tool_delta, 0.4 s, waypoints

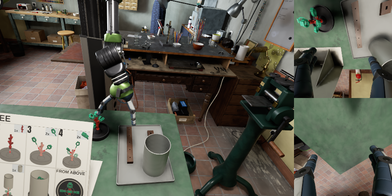R -743 428 561, 0 100 -1, -53 -1 -85, 126, tips 0 -75 146, 12 74 147, -12 74 147. L -85 440 502, -15 97 -21, 96 10 -25, 126, tips 0 74 145, 12 -73 147, -12 -73 146. Base. Camera 631, 5 56 83, 100 -9 0

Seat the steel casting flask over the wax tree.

R500500500 L457656486492521538500t500499500i500499499m500501500 B500500500
